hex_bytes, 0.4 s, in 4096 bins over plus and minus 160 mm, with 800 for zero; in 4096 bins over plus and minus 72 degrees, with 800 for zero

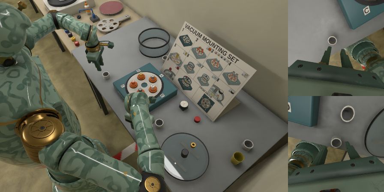R -57 774 378, 0 100 0, 90 0 -44, 58. L -275 728 730, 1 100 0, -18 1 -98, 30. Base. Camera 842, -5 81 58, 100 6 0

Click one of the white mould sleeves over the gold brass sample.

7FE80E91880080080077F800800800800800800B9B800800800
